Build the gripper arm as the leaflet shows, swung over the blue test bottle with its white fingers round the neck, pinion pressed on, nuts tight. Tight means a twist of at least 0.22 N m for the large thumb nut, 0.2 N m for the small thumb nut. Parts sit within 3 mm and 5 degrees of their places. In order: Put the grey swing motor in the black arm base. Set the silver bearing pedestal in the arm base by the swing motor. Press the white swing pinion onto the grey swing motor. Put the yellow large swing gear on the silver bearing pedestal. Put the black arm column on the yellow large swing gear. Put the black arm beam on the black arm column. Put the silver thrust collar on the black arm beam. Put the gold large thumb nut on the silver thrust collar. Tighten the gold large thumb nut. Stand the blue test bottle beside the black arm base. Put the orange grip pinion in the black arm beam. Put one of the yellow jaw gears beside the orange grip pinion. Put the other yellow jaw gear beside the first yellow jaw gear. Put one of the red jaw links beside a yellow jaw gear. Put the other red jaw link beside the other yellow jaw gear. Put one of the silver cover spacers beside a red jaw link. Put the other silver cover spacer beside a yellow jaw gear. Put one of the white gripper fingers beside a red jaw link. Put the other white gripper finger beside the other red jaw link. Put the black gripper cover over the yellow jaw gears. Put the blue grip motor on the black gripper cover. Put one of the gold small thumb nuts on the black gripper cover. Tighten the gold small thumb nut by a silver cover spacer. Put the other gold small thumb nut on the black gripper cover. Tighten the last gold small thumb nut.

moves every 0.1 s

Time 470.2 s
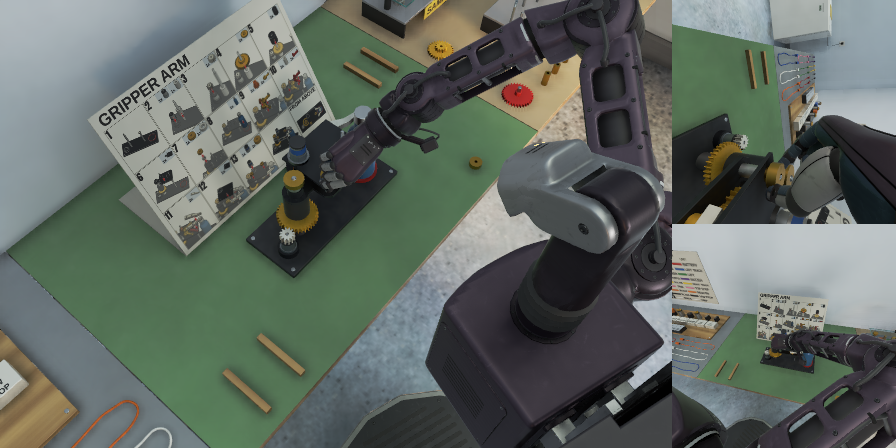C558 R500711409443576530452499412009t510524604i513554605m505538553r491536547l482535542e590640416

R501499498500501500500
R501499497500507500500
R501499497500512499500
R501499497501509499500t511536481
hold
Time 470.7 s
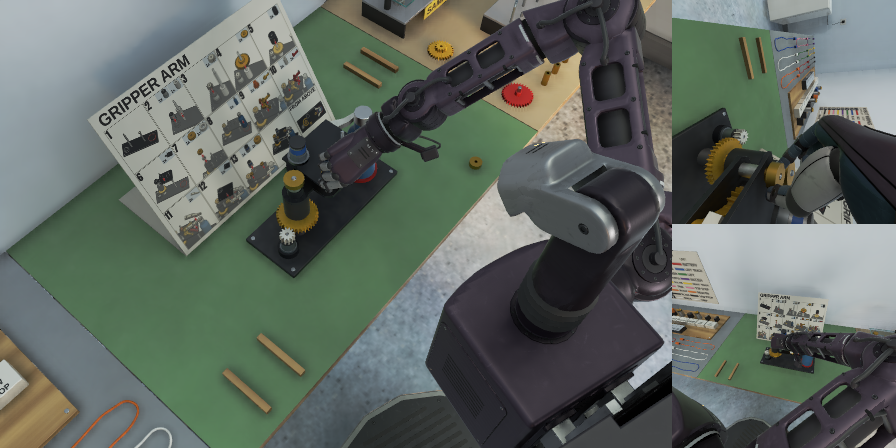C558 R500711409447576537442500418009t510524604i513554605m505538553r491536547l482535542e589638415

hold
hold
R501499497500507500500
R501500496500513500500
R501500496500510500500
